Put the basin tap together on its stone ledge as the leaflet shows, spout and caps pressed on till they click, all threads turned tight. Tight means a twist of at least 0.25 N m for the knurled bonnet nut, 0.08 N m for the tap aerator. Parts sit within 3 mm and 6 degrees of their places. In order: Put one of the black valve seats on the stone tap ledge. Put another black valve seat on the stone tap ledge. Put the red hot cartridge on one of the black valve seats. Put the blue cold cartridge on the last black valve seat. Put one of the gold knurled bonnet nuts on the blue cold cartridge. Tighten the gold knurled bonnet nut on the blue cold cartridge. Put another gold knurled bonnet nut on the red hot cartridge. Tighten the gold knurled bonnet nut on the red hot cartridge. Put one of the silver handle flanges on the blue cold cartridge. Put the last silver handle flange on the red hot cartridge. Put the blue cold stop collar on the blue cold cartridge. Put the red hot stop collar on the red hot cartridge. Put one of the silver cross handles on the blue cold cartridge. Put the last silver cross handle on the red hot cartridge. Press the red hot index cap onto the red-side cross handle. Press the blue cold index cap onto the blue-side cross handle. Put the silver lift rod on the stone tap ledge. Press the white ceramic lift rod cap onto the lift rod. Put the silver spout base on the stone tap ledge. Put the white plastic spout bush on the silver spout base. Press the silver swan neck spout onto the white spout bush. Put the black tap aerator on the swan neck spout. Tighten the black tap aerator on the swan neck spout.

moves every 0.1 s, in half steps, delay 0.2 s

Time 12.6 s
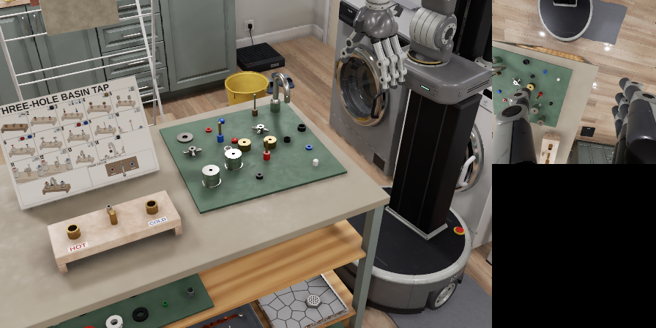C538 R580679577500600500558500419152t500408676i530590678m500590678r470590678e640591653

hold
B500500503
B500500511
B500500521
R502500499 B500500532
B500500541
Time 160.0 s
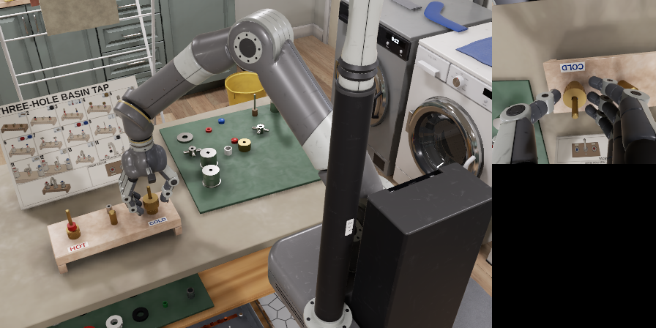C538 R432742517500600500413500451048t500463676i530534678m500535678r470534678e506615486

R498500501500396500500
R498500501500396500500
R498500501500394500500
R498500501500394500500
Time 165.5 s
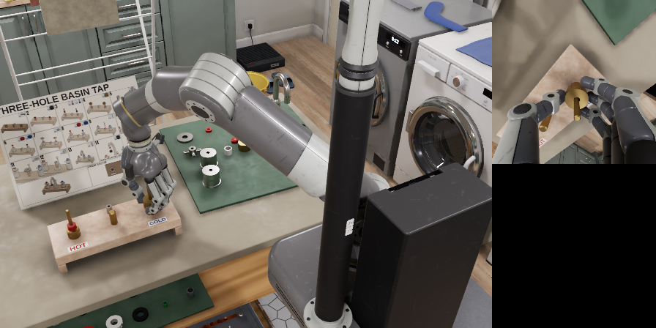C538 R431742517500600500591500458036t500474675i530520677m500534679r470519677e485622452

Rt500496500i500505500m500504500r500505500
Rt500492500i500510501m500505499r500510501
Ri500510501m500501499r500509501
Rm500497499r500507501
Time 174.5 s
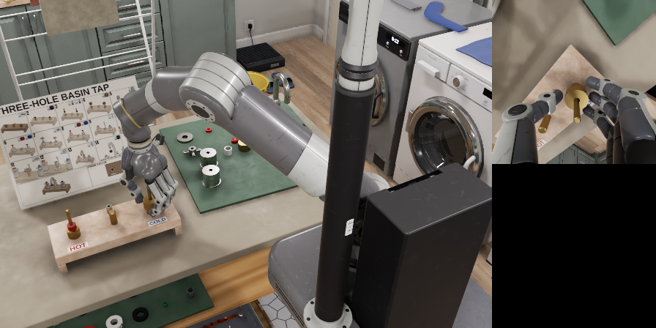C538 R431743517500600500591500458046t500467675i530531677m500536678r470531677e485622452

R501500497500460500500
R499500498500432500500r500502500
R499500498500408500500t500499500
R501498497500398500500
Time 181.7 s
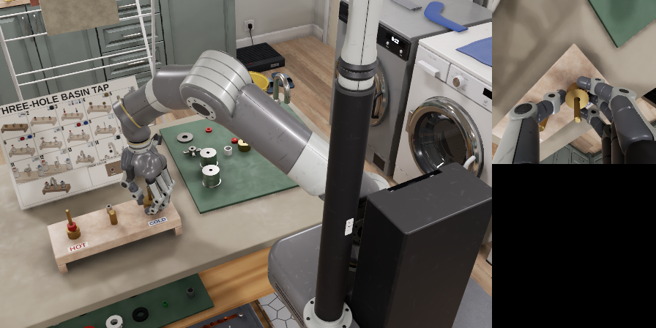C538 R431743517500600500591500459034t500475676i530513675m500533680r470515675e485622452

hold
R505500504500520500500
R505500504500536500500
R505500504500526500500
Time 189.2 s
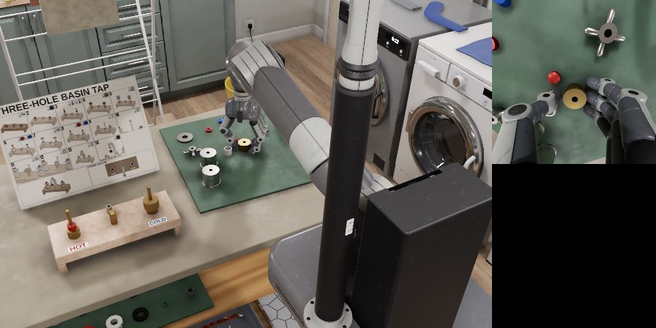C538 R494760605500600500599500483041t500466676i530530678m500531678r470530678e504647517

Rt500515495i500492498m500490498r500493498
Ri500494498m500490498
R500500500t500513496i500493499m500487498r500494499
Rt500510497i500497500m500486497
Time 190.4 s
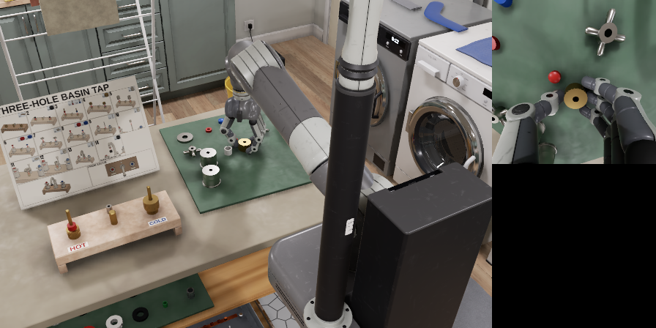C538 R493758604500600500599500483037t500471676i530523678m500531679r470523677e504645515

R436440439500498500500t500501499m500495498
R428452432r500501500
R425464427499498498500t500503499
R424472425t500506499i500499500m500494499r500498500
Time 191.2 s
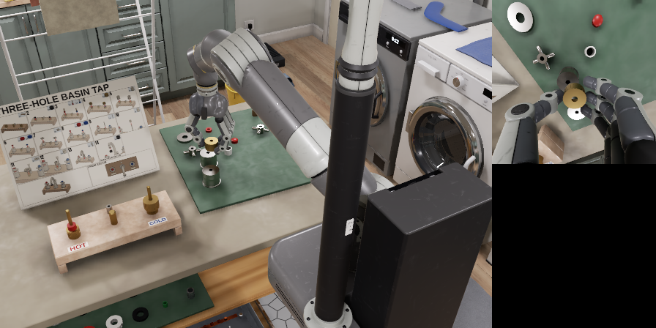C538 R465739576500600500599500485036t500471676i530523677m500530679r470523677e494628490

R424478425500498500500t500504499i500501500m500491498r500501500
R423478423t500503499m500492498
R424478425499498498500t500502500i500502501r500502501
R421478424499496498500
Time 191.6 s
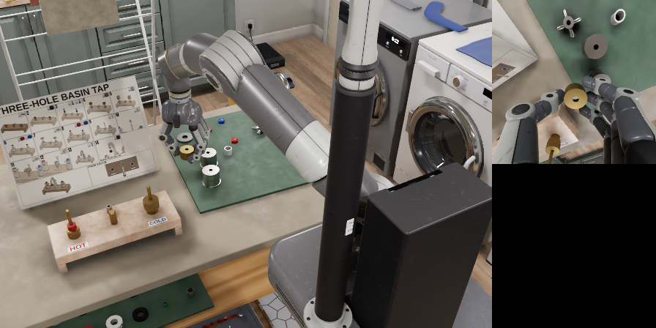C538 R448734559500600501599501486036t500472675i530522677m500531679r470522677e490624477

R421478424
R424478425498498501500
R424478425m500494499
R424478425t500503499i500501500r500501500
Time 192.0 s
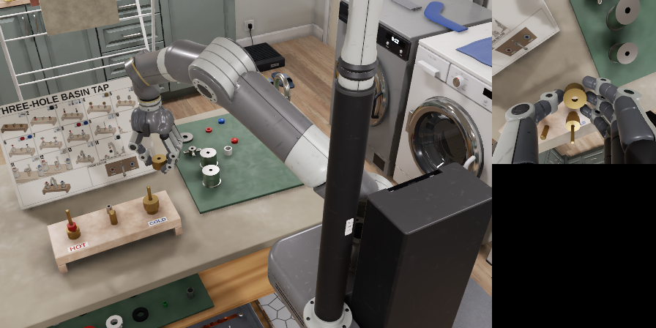C538 R433730544500600501599500488036t500470676i530523678m500530679r470524678e487624470

R424480425500498500500t500502499
R423480423m500495499
R424480425500498500500
R424480425t500504499m500494499
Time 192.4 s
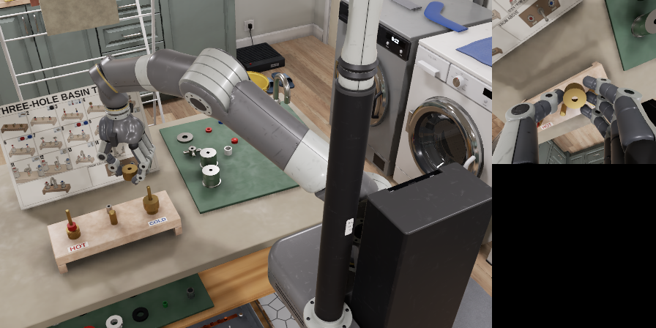C538 R416726527500600500599500489037t500470676i530524678m500530679r470524678e483625461

R421480424498498501500t500506498i500499499m500494498r500499499
R423482423m500493498
R428484427501498502500r500499500
R433488434t500507498i500499500m500492498r500499500
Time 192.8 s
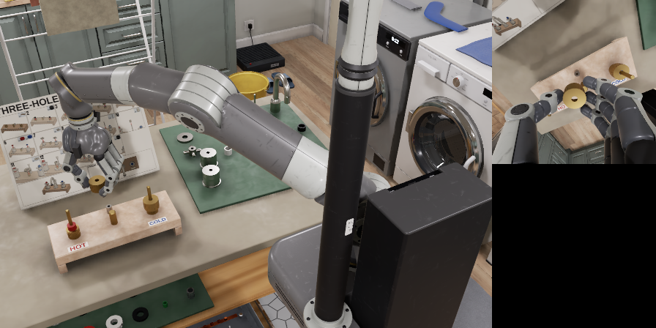C538 R397721507501600500600499490036t500470676i530524677m500530679r470524677e476632454

R452502453498498501500t500508498i500498500m500491498r500498500
R473516476
R491514491
Rt500506499m500492498
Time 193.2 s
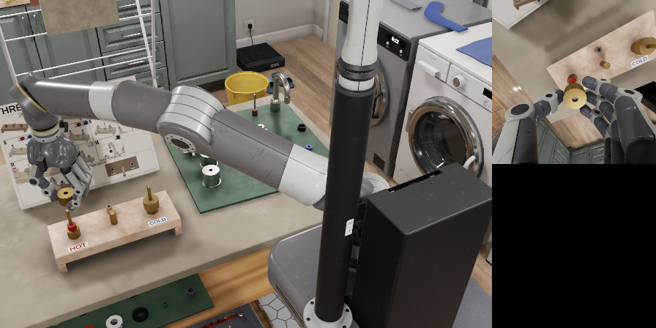C538 R384720495501600500600499492036t500471675i530522677m500530679r470523677e472639452

Rt500504499i500501500r500501500
R501498502t500503500m500493498
Rt500502500i500502501r500502501
Ri500502501
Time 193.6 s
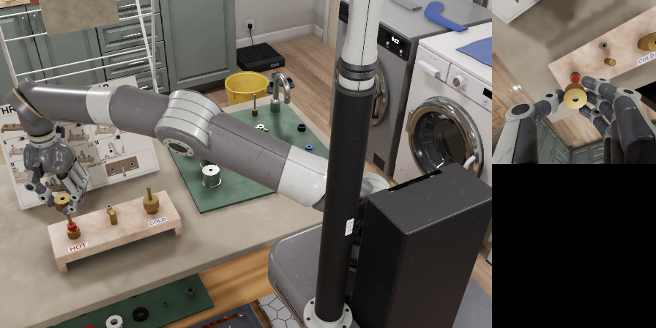C538 R384721494500600500600500492036t500471676i530522677m500530679r470522677e472639452

Rm500494498
Rt500502499i500502500m500495499r500501500
Rr500501500
Rm500496499
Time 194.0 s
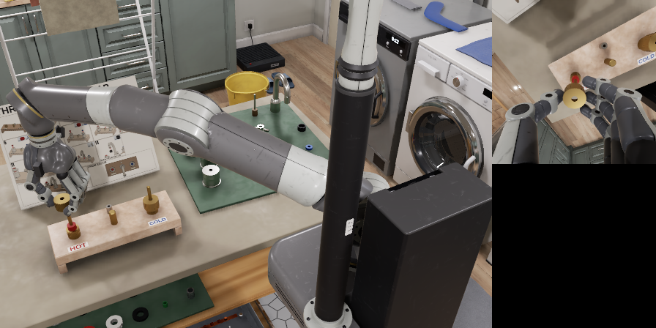C538 R383721494500600500600500492037t500470676i530523678m500530679r470524678e472639452

Rt500504499m500495499
R503508501502500499500t500506499i500499500m500494499r500499500
R505520502504500498500t500507498i500498499
R505530502504500498500m500493498
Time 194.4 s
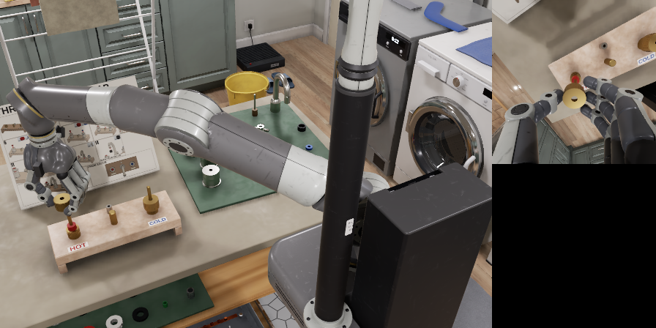C538 R383722494500600500600500492037t500470676i530525678m500530679r470525678e472640451

R503532501t500505499i500499500
R500528500t500503499m500493498
R500522500
R502524499
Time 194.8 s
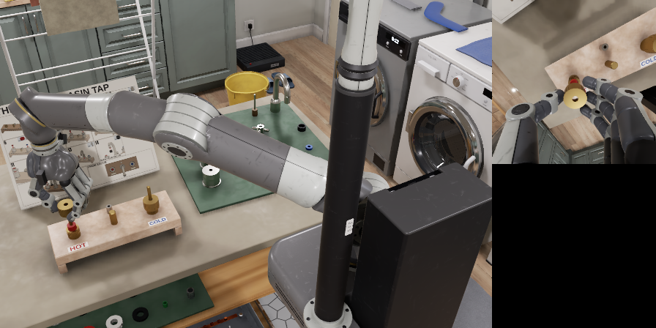C538 R384728494501600502600499492036t500471676i530523677m500530679r470524678e471641450

R503530501t500502499i500501500m500494498r500501500
R500538500
R500542500
R500534500t500506499i500499500m500494499r500499500
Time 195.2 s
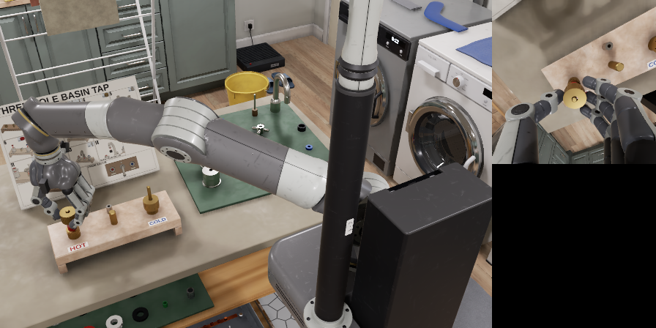C538 R384734494501600502600499492036t500470676i530523677m500530679r470524678e470643450

R503522501t500508498i500498499m500493498r500498499
R500508500t500509498i500497499m500492498r500497499
Rt500508498i500498500
Rt500506498m500492498r500499500
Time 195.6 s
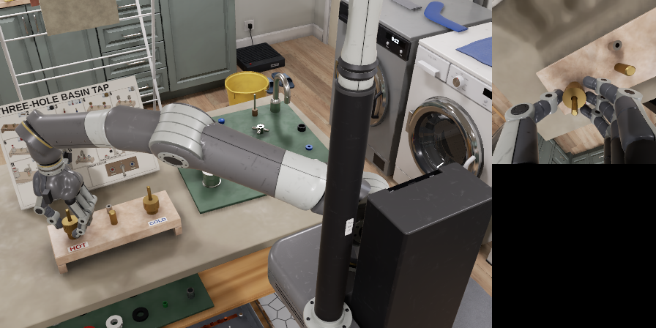C538 R384741494501600502600499492036t500471676i530523677m500530679r470523677e468646450

Rt500504499i500501500m500492498r500501500
Rt500503499i500501500m500493498
Rt500502500i500502501m500494499r500502501
R501498502500504500500
R501498502500530500500
R501500502500556500500t500503499
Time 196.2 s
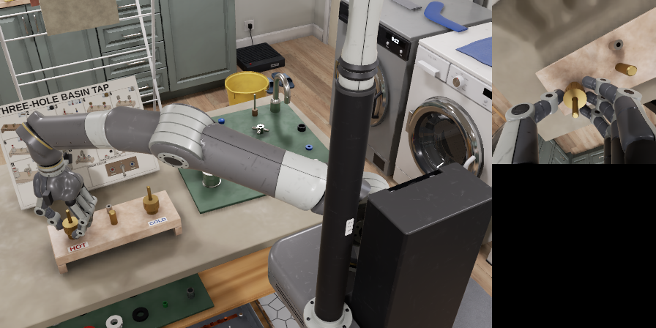C538 R384741494501600502600499490037t500470676i530523678m500530679r470524678e468646450

R501500502500566500500
R500500500500564500500t500502499i500501500m500495499r500501500
R500500500500540500500
hold
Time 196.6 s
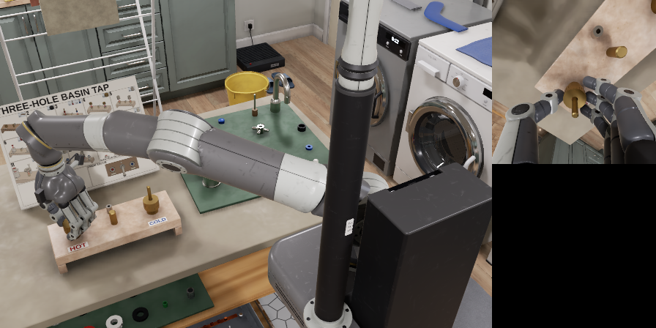C538 R384741494502600501585499447037t500470676i530524678m500530679r470524678e467648448

hold
Rm500496499
Rt500501500m500499500
Rt500499500i500501500m500501500r500501500
Rt500498500i500502500m500502500r500502500
Rt500496500i500504500m500503500r500504500
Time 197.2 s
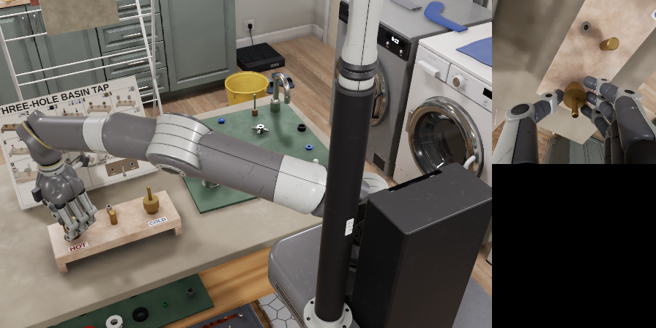C538 R384741494502600501582499443039t500469676i530525678m500532679r470526678e467648447

Rt500495500i500505500m500504500r500505500
Ri500507500m500503500r500506500
Rt500498500i500505500m500500499
hold
hold
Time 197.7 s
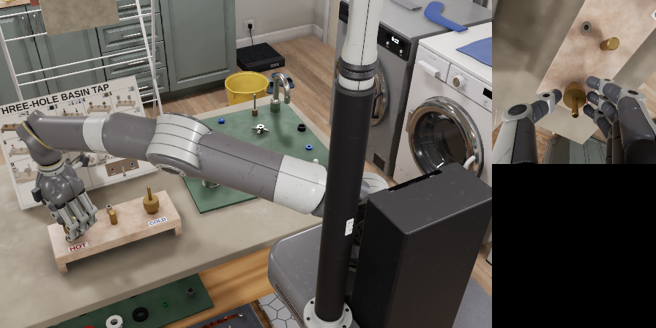C538 R384742494502600501582499443047t500465676i530531678m500535679r470531678e467648447

R501500502500496500500t500499500i500502500m500501500r500502500
R501500502500472500500
R502500499500444500500
R502500499500420500500
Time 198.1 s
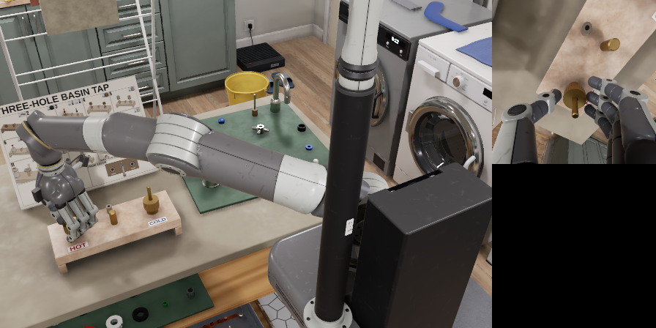C538 R384742495502600501587499450046t500464676i530534678m500534678r470534678e467648448

R502498499500402500500
R502500499500396500500
R502500499498394501500
R502500499498394501500
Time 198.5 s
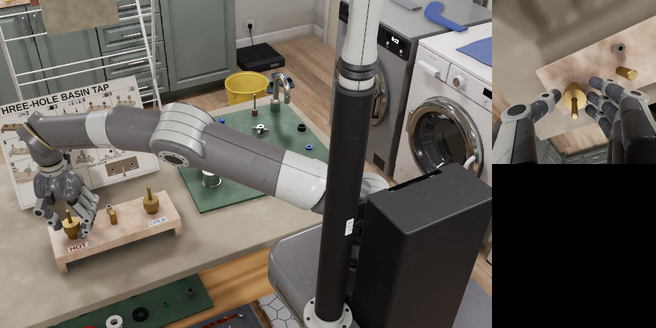C538 R384742495501600502598499518047t500464676i530535678m500534678r470534678e469644452

R501498502500394500500
R503498501500392500500
R503500501500394500500
R504500503500394500500
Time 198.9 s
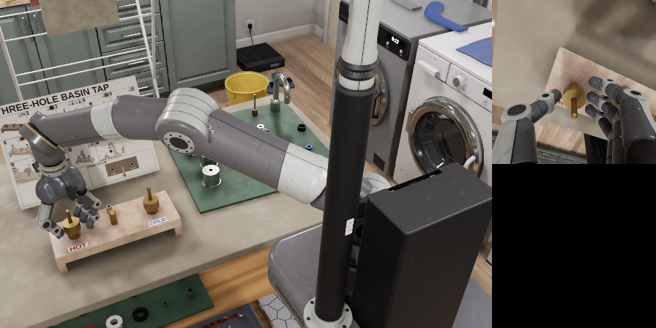C538 R385742494499600502553499585047t500464676i530535678m500534678r470534678e472641458

R503500501499394498500
R501498502499396498500
R501498502499398498500
R501500502499400498500
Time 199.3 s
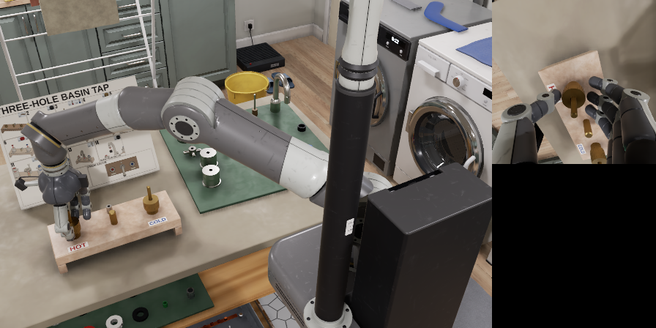C538 R385742495499600501474499597047t500464676i530535678m500534678r470534678e474639464

R501500502498400501500
R501500502498398501500
R502500504500398500500
R501500502502400499500
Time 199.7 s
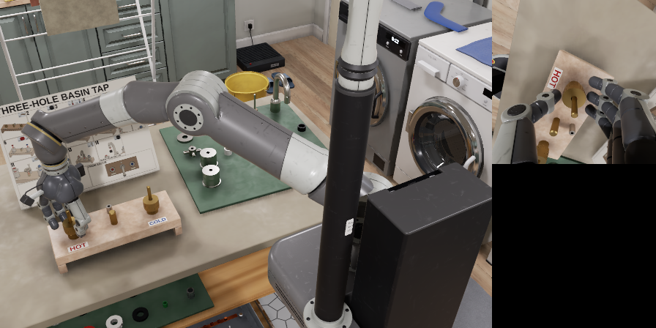C538 R385742495499600499413499550047t500464676i530535678m500534678r470534678e475639470

R500500500502400499500
R500500500499398498500
R499500503499398498500
R499500503500400500500
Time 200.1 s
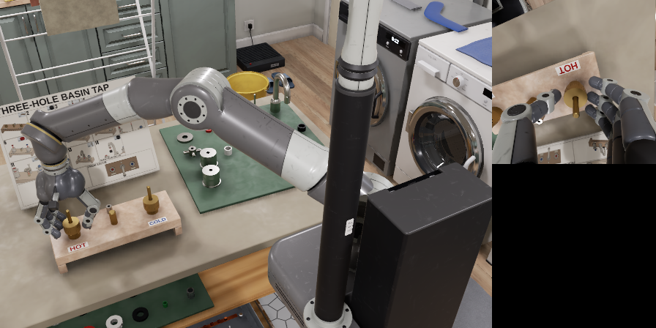C538 R385742495500600500403500474047t500464676i530535678m500534678r470534678e476640475

R500500500500400500500
R500500500500406500500t500506500i500492500m500492500r500492500
R500500500500420500500i500489500m500499500r500489500
R501500502501446502500t500506500i500494500r500495500
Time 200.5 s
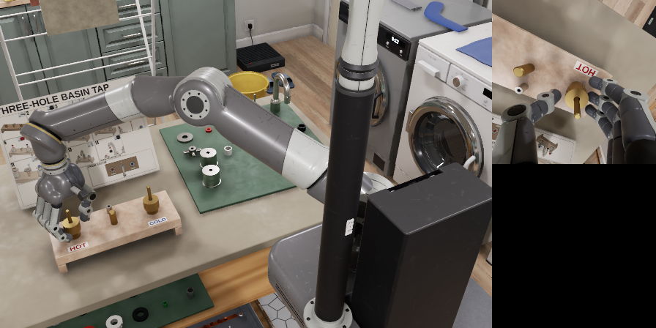C538 R385742495500600500441500419047t500464676i530534678m500535678r470534678e477641478

R501500502500476500500t500506500i500495500r500495500
Rt500503499i500498499m500497499r500499499
R500500500500500500500t500511496i500494498m500491498r500494498
Rt500519493i500490497m500486497r500490497
